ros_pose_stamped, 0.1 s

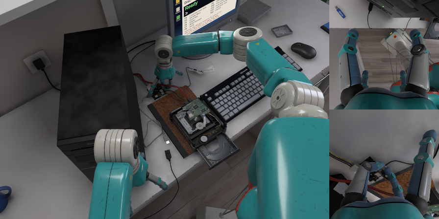R 439 -550 19, 4 5 -100, -76 66 1, 6, tips 0 -10 123, 91 0 113, 0 9 123, -87 0 116. L 417 -46 276, 0 0 -100, 0 -100 0, 126, tips 0 73 123, 73 0 123, 0 -73 123, -73 0 123. Camera 269 138 937, 14 -52 -84, -99 -16 -7
right_pose: {position: {x: 0.4388, y: -0.5498, z: 0.0185}, orientation: {x: -0.415, y: 0.909, z: 0.016, w: 0.027}}
right_gripper: {position: 0.0057}
right_thumb: {thumb_x: 0.0000, thumb_y: -0.0099, thumb_z: 0.1228}
right_index: {index_x: 0.0913, index_y: 0.0000, index_z: 0.1129}
right_middle: {middle_x: 0.0000, middle_y: 0.0093, middle_z: 0.1226}
right_ring: {ring_x: -0.0869, ring_y: 0.0000, ring_z: 0.1157}
left_pose: {position: {x: 0.4165, y: -0.0464, z: 0.2757}, orientation: {x: -1.000, y: -0.001, z: 0.001, w: 0.000}}
left_gripper: {position: 0.1261}
left_thumb: {thumb_x: 0.0000, thumb_y: 0.0727, thumb_z: 0.1231}
left_index: {index_x: 0.0728, index_y: 0.0000, index_z: 0.1231}
left_middle: {middle_x: 0.0000, middle_y: -0.0728, middle_z: 0.1231}
left_ring: {ring_x: -0.0728, ring_y: 0.0000, ring_z: 0.1231}

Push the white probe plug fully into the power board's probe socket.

right_pose: {position: {x: 0.4399, y: -0.5490, z: 0.0190}, orientation: {x: -0.415, y: 0.909, z: 0.016, w: 0.027}}
right_gripper: {position: 0.0000}
right_thumb: {thumb_x: 0.0000, thumb_y: -0.0073, thumb_z: 0.1213}
right_index: {index_x: 0.0912, index_y: 0.0000, index_z: 0.1131}
right_middle: {middle_x: 0.0000, middle_y: 0.0053, middle_z: 0.1206}
left_pose: {position: {x: 0.4164, y: -0.0464, z: 0.2757}, orientation: {x: -1.000, y: -0.001, z: 0.000, w: 0.000}}
